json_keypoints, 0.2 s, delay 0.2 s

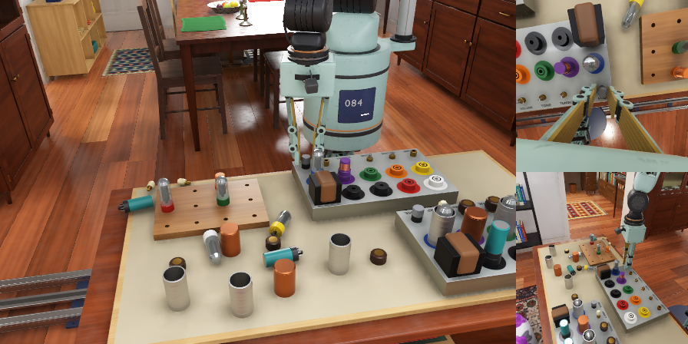R 525 -273 90, 0 0 -100, -28 -96 0, 30. Base. Camera 1453 -517 617, -85 11 -52, 15 99 -3
{"arm": {"points": [525.1, -273.5, 210.2, 532.3, -249.2, 90.2, 518.5, -296.9, 90.1]}, "base": [0.0, 0.0, 0.000]}

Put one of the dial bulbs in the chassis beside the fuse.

{"arm": {"points": [522.5, -324.7, 241.5, 526.7, -285.9, 125.0, 512.4, -336.2, 119.6]}, "base": [0.0, -0.1, 0.000]}
